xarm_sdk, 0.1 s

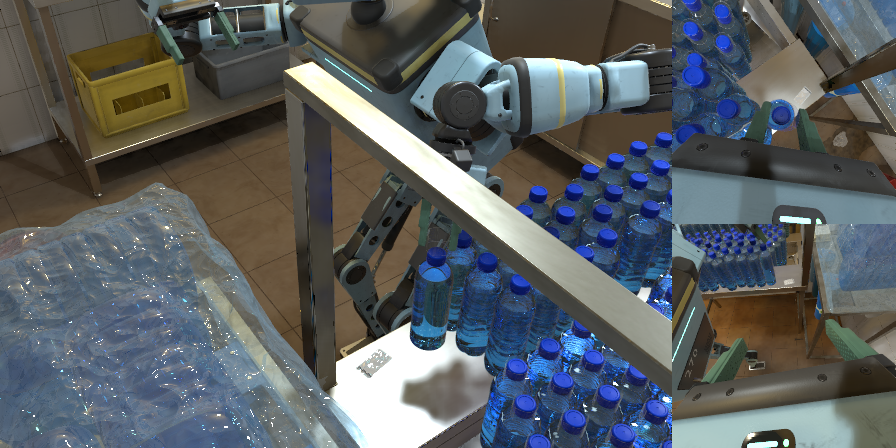R 438 -71 366, -5 81 -59, 99 13 9, 110. L 324 477 236, 38 33 -86, 67 -75 0, 36. Camera 887 1053 949, -41 -64 -65, -83 55 -1
right.set_servo_cartesian([437.7, -70.6, 366.2, 171.1, -53.7, 104.9])
right.set_gripper_position(850)
left.set_servo_cartesian([324.4, 477.1, 236.4, 179.7, -30.2, 41.9])
left.set_gripper_position(277)

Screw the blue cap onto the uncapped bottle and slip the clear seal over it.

right.set_servo_cartesian([437.6, -70.6, 366.2, 171.1, -53.7, 104.9])
left.set_servo_cartesian([324.0, 477.3, 227.7, 179.7, -30.2, 41.9])
left.set_gripper_position(259)
